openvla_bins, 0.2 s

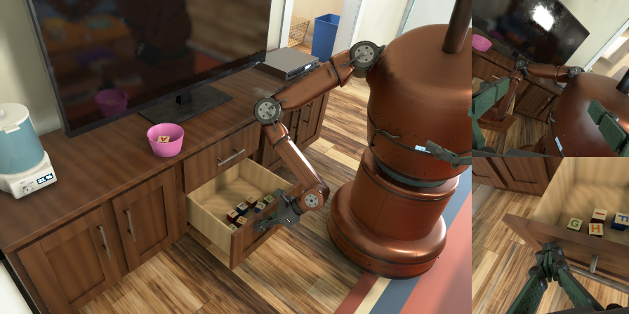R 87 270 1312, -70 49 52, 16 -59 79, 0. L 513 -71 825, -50 -47 73, 80 -57 18, 138. Camera 1176, 5 -79 -61

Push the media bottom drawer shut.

106 114 144 128 128 129 1 128 128 128 128 128 128 255
